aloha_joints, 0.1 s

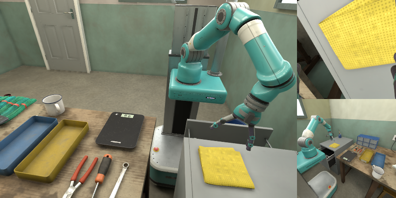R joints -23 45 81 -37 70 -58, 496 124 118, 5 -27 -96, 31 92 -24, 106, tips 0 -64 122, 10 63 123, -10 62 124. Torso joints 484. Camera 947 -92 512, -84 -13 -52, -16 99 2
[-0.410, 0.781, 1.416, -0.646, 1.214, -1.016, 1.00, 0.000, -0.064, 0.122, 0.010, 0.063, 0.123, -0.010, 0.062, 0.124, 0.484]

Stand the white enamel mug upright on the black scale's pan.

[-0.317, 0.691, 1.587, -0.671, 1.106, -0.923, 1.00, 0.000, -0.064, 0.122, 0.010, 0.063, 0.123, -0.010, 0.062, 0.124, 0.484]
